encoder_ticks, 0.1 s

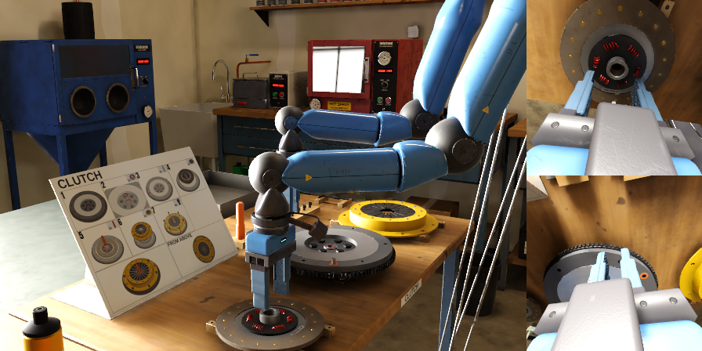R joints -4 11 86 0 -97 33, 503 -185 930, 0 1 -100, -49 -87 -1, 22. L joints 6 16 73 0 -89 -36, 532 265 901, 0 0 -100, -49 -87 0, 58. Torso joints 839. Base. Camera 488 1207 1343, 6 -97 -23, -100 -6 -1
2003,2171,3022,2053,950,2428,22,2121,2234,2878,2051,1034,1642,58,839,0,0,2048

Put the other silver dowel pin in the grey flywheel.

2082,2213,2961,2048,972,2349,22,2121,2234,2878,2052,1033,1642,58,839,0,0,2048
